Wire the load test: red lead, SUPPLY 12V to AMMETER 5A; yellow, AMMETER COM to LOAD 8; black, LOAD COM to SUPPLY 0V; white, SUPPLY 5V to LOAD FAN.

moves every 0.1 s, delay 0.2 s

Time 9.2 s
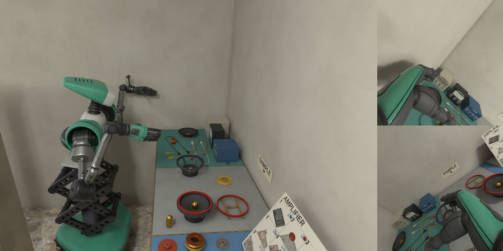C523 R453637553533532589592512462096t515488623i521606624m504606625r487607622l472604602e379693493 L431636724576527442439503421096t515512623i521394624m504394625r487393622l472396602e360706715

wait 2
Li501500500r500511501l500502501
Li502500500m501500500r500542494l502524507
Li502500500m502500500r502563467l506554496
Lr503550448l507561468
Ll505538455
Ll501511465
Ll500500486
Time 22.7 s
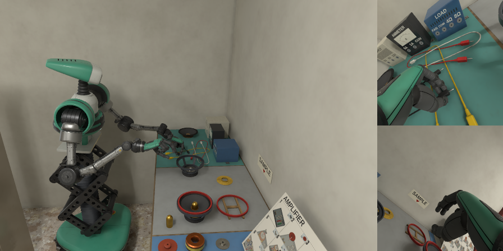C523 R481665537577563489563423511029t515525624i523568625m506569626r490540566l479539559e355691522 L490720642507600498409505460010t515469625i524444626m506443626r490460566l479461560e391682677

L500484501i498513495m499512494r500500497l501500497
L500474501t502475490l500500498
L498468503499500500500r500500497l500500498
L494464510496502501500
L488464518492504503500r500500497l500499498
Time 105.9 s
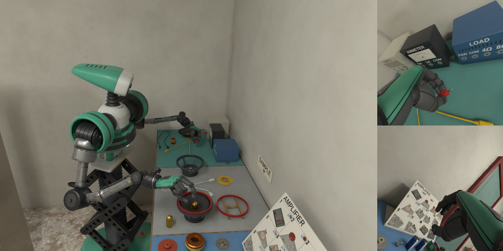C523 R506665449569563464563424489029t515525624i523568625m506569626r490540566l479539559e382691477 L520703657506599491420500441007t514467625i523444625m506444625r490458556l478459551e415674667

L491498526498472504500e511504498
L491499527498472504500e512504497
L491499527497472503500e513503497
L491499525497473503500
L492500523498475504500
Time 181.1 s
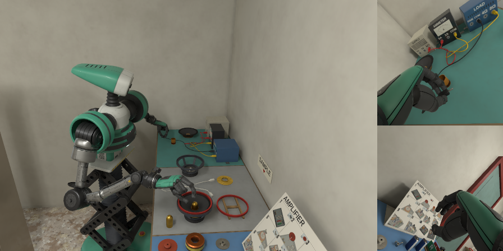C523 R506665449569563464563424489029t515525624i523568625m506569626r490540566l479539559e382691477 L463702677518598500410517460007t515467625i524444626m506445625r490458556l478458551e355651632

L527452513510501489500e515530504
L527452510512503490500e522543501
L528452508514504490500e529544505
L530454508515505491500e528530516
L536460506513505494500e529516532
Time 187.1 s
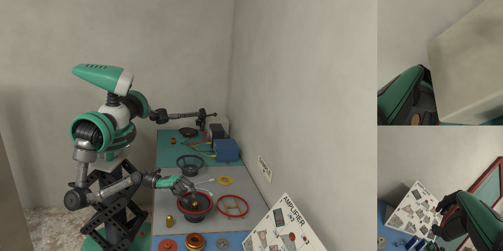C523 R506665449569563464563424489029t515525624i523568625m506569626r490540566l479539559e382692477 L536711729505599509513509401007t515467625i522444625m506445625r490457556l478458551e457662666

L506499501
hold
hold
L502500499
hold
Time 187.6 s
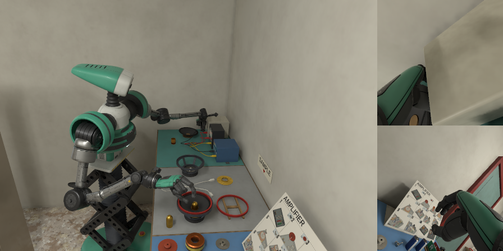C523 R506665449569563464563423489029t515525624i523568625m506569626r490540566l479539559e382692477 L537711730505599509513509401007t514466625i522444625m505444625r490457556l478458551e460661664

hold
L498500499
L495500499
L495500500
L497499500t503473489
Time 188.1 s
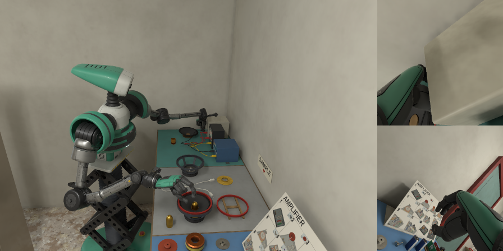C523 R506665449569563464563423489029t515525624i523568625m506569626r490540566l479539559e382692477 L537711729505599509513509401007t514466625i522444625m505444625r490457556l478458551e459661664

L498496500
L498494500
L497492500
L496491500
L495490500
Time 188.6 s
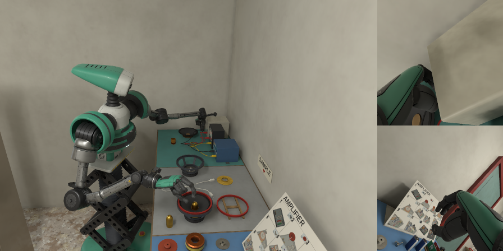C523 R506665449569563464563424489029t515525624i523568625m506569626r490540566l479539559e382692477 L535710729505599509513509401007t514467625i522444625m506444625r490457556l478458551e457662666

L496491499
L497494499
hold
hold
hold
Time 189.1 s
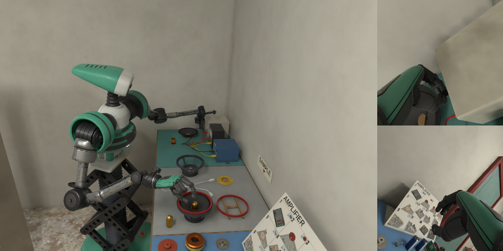C523 R506665449569563464563423489029t515525624i523568625m506569626r490540566l479539559e382692477 L534706729505599509513509401007t514467625i522444625m506444625r490457556l478458551e454661668

L502503500
L504505499
L505507499
L504508500
L503508501
L502507500
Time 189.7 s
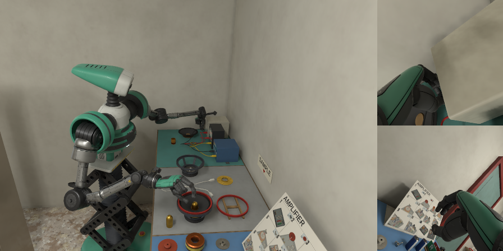C523 R506665449569563464563424489029t515525624i523568625m506569626r490540566l479539559e382692477 L535708729505599509513509401007t514467625i522444625m506444625r490457556l478458551e456661667

L502504500
L503501500
L505500501
L506500500
hold
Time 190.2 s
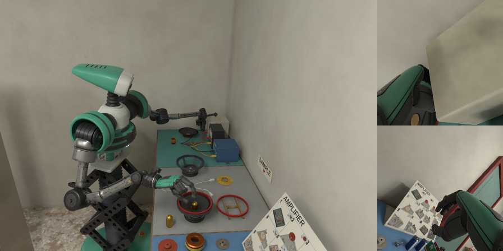C523 R506665449569563464563423489029t515525624i523568625m506569626r490540566l479539559e382692477 L536710729505599509513509401007t514467625i522444625m506444625r490457556l478458551e458661665

L502499500
hold
hold
hold
L501501501500501498500t504467486i498516493m500515492
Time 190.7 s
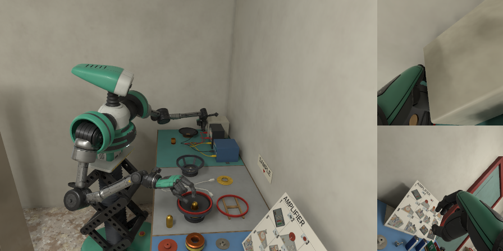C523 R506665449569563464563423489029t515525624i523568625m506569626r490540566l479539559e382692477 L538710729505599509513508401007t513467625i522444625m506444625r490457556l478458551e460661664

L503501501500501496500t508452471i496525487m499523486l501501501
L504501500t510446462i495529483m496526483
L506500499500500498500t511445461i494529483m494527483
L507500498t512445461m496528481
L508500497l500500499
L508500496
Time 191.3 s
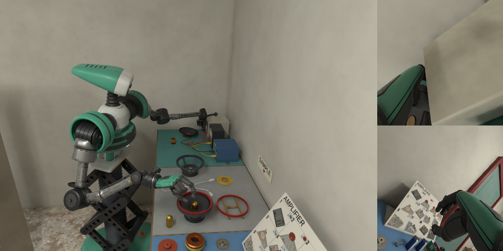C523 R506665449569563464563423489029t515525624i523568625m506569626r490540566l479539559e382692477 L538711730508599509513508401006t512466624i523446625m507444625r490457556l479458552e459661664

L508500496
hold
L507500497
Lt514446461m497529480
hold
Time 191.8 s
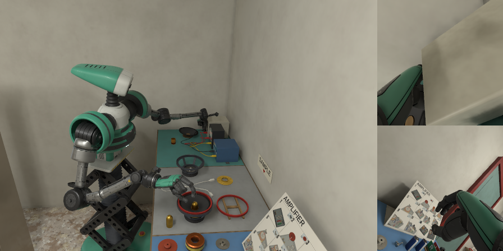C523 R505664449569562464563423489029t515525624i523568625m506569626r490540566l479539559e382692477 L540711729508599510514508401005t511465624i523445625m507444625r490457556l478459551e462660663

hold
hold
L508500495
L510500493
L510501493t513445460m497528481
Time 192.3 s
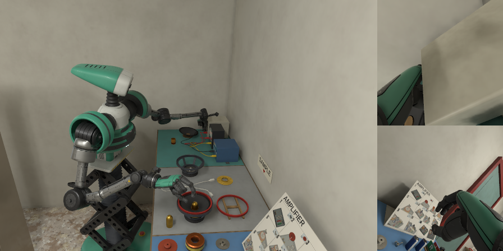C523 R505664449569562464563423489029t515525624i523568625m506569626r490540566l479539559e382692477 L540711729509599509513508401006t512465624i523445625m506444625r490457556l478459551e462660663

hold
hold
hold
L504500498t511450467i494527486m497526484r500500499l500499500
L500500501t509455474i495523489m498522487r500499498l500499499
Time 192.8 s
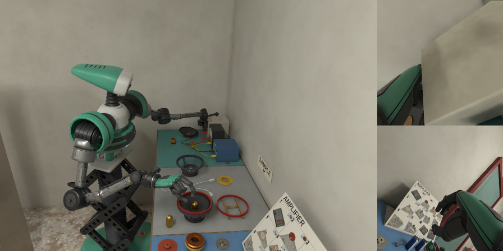C523 R505664449569562464563423489029t515525624i523568625m506569626r490540566l479539559e382692477 L540711729510599509514508401006t512465624i523445625m507444625r490457556l478459551e462660663

L499500501t508461481i496520491m498519490
L499501500t506468486i497516493m499516492r499499498l500499498
L498501499500500500500t504475491i497512495m499512494r499499498
L497501499500500499500t503483495i498507497m498507497
L497501499500501499500t501488497i498505498m496505498r500499500
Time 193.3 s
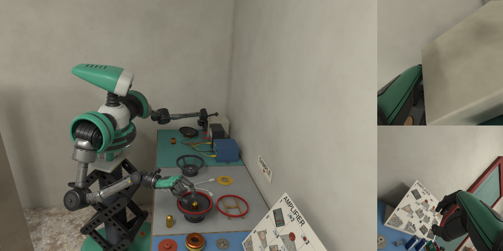C523 R505665449569563464563423489029t515525624i523568625m506569626r490540566l479539559e382692477 L540711729510599509513508401007t514466625i525445626m510444625r490456554l478457549e460661664

Lt501490497i499504498m499504498r500500501l501501502
L497501500500500500500t500491498i499504499r500501503l501502503
Lt499492498m499504499r500502504l501502504
Li499504499m499503499r500502504
Lt499492498r500501503l501501503
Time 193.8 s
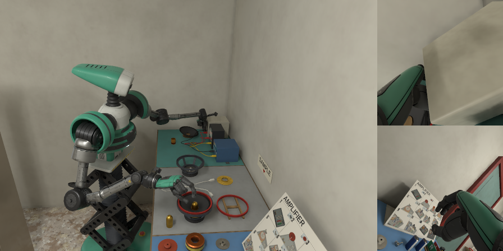C523 R506665449569563464563424489029t515525624i523568625m506569626r490540566l479539559e382692477 L540711729512599510512508401009t515467625i524444626m507443626r490457556l478458551e458662665

Lt499487496i499505498m500505497r500501503l501501503
L499501501t501469487i497514494m499514493
L500501501t505452472i495523488m498522486r500499500l501500500
L502501498t509444458i493529483m497528481r500499498l500499498
L503501496t509444459r500499497
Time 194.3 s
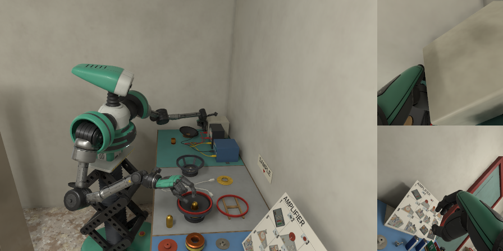C523 R506665449569563464563424489029t515525624i523568625m506569626r490540566l479539559e382692477 L540711729512599509513508401007t515466625i524445626m506444626r490459561l479460555e458662665

L504500495l500499498
L506500495t509446460r500499497l500499498
L507501495i493530483
L508501495
L508501495
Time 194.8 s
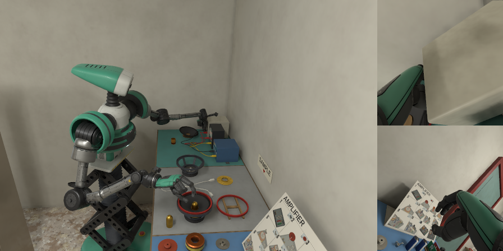C523 R505664450569563464563423489029t515525624i523568625m506569626r490540566l479539559e382692477 L540711729511599510514508401006t514464624i524444626m507443626r490457557l478458552e459662664

hold
hold
hold
L509501496t511447460m497530480
L510501496
